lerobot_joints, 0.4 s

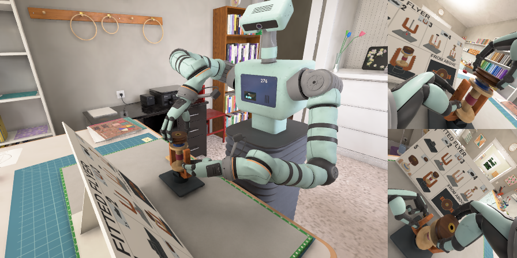R joints 111 26 -86 79 -133 86 -128, 564 65 183, -1 -2 -100, 100 8 -2, 49, tips 13 8 105, 18 69 105, 3 69 105. L joints 29 23 -4 96 91 -59 52, 562 111 109, 1 -97 -26, -100 -1 -1, 5, tips 11 -28 104, 14 -53 105, 5 -37 53. Torso joints 249. Base. Camera 851 541 426, -55 -75 -37, -80 60 -3
{"right_j1.pos": 110.8, "right_j2.pos": 26.0, "right_j3.pos": -86.1, "right_j4.pos": 78.6, "right_j5.pos": -133.0, "right_j6.pos": 85.7, "right_j7.pos": -128.2, "right_grip.pos": 61, "right_thumb_x.pos": 12.7, "right_thumb_y.pos": 7.6, "right_thumb_z.pos": 104.7, "right_index_x.pos": 17.7, "right_index_y.pos": 69.3, "right_index_z.pos": 105.1, "right_middle_x.pos": 3.0, "right_middle_y.pos": 69.5, "right_middle_z.pos": 105.1, "left_j1.pos": 28.8, "left_j2.pos": 23.2, "left_j3.pos": -3.6, "left_j4.pos": 96.2, "left_j5.pos": 91.1, "left_j6.pos": -59.4, "left_j7.pos": 52.2, "left_grip.pos": 6, "left_thumb_x.pos": 11.2, "left_thumb_y.pos": -27.9, "left_thumb_z.pos": 103.6, "left_index_x.pos": 13.9, "left_index_y.pos": -53.2, "left_index_z.pos": 105.2, "left_middle_x.pos": 5.3, "left_middle_y.pos": -37.4, "left_middle_z.pos": 52.8, "t1.pos": 248.7, "forward.pos": 0.0, "left.pos": 0.0, "turn_left.pos": 0.0}

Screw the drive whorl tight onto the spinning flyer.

{"right_j1.pos": 116.3, "right_j2.pos": 16.3, "right_j3.pos": -92.3, "right_j4.pos": 66.5, "right_j5.pos": -133.4, "right_j6.pos": 102.7, "right_j7.pos": -112.7, "right_grip.pos": 43, "right_thumb_x.pos": 12.3, "right_thumb_y.pos": 29.7, "right_thumb_z.pos": 101.7, "right_index_x.pos": 17.6, "right_index_y.pos": 57.4, "right_index_z.pos": 104.1, "right_middle_x.pos": 3.4, "right_middle_y.pos": 61.4, "right_middle_z.pos": 104.3, "left_j1.pos": 28.8, "left_j2.pos": 23.3, "left_j3.pos": -3.7, "left_j4.pos": 96.1, "left_j5.pos": 91.0, "left_j6.pos": -59.5, "left_j7.pos": 52.4, "left_grip.pos": 0, "left_thumb_x.pos": 21.2, "left_thumb_y.pos": -64.9, "left_thumb_z.pos": 80.6, "left_index_x.pos": 21.3, "left_index_y.pos": -16.1, "left_index_z.pos": 81.2, "left_middle_x.pos": 5.4, "left_middle_y.pos": -37.4, "left_middle_z.pos": 52.7, "t1.pos": 248.6, "forward.pos": 0.0, "left.pos": 0.0, "turn_left.pos": 0.0}
